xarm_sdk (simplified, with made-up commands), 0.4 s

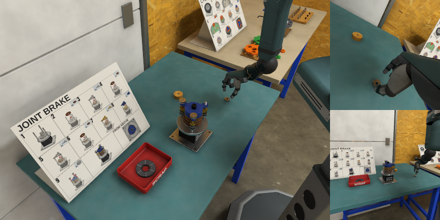R 407 271 52, -5 15 -99, 92 39 1, 24, tips 15 20 124, 15 74 125, 7 43 74. Base. Camera -464 643 790, 73 -7 -69, -10 -100 0
arm.set_servo_cartesian([406.7, 271.3, 52.2, 179.4, -9.2, 113.3])
arm.set_gripper_position(209)
arm.move_thumb(15.1, 20.0, 124.1)
arm.move_index(15.0, 73.8, 125.0)
arm.move_middle(6.6, 43.3, 74.1)
base.move(0.0, 0.0, 0.0)

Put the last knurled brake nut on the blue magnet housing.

arm.set_servo_cartesian([406.1, 269.7, 18.9, 179.4, -9.3, 113.4])
arm.set_gripper_position(211)
arm.move_thumb(15.2, 19.7, 124.1)
arm.move_middle(6.5, 43.3, 74.2)
